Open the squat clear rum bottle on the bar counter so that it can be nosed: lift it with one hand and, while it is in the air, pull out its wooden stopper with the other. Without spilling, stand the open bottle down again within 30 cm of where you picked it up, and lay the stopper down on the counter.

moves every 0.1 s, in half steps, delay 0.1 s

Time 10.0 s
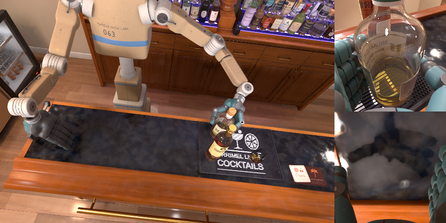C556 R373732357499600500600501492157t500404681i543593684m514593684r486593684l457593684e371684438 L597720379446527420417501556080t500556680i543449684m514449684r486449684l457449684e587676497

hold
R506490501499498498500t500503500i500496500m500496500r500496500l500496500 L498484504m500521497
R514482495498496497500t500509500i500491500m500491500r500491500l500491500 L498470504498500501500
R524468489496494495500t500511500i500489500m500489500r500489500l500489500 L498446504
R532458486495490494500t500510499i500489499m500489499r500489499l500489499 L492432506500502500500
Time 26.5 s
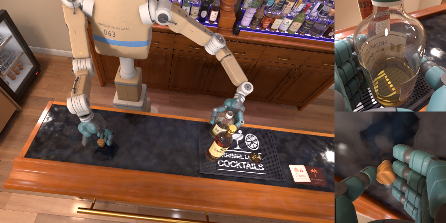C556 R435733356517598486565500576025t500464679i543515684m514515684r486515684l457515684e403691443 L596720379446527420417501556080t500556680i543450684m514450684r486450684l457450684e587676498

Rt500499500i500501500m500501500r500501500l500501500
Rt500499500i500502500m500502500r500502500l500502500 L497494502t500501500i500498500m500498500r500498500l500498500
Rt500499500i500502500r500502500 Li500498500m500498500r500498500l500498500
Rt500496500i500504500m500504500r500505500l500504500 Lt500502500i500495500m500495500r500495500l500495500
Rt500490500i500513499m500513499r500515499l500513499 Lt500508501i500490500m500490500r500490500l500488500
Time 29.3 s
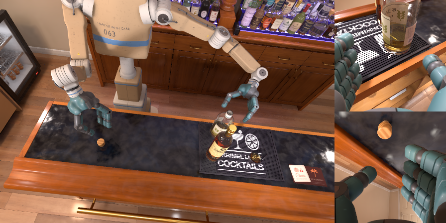C556 R436702360535587465565504576048t500461681i543535684m514535684r486535684l457535684e398695446 L621719405447538424418499557120t500574680i543429684m514429684r486429684l457429684e591666501

hold
hold
hold
hold
hold
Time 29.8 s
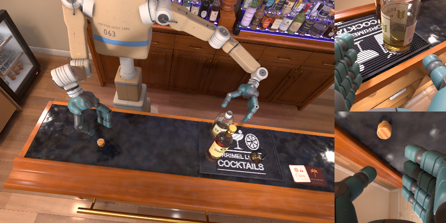C556 R436702360535587465565504576048t500461681i543535684m514535684r486535684l457535684e398695446 L621719405447538424418499557120t500574680i543429684m514429684r486429684l457429684e591666501

hold
hold
hold
hold
hold
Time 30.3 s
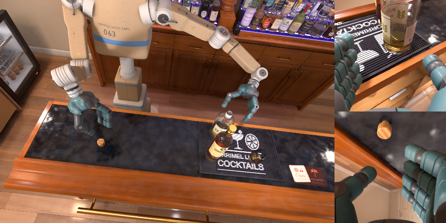C556 R436702360535587465565504576048t500461681i543535684m514535684r486535684l457535684e398695446 L621719405447538424418499557120t500574680i543429684m514429684r486429684l457429684e591666501

done
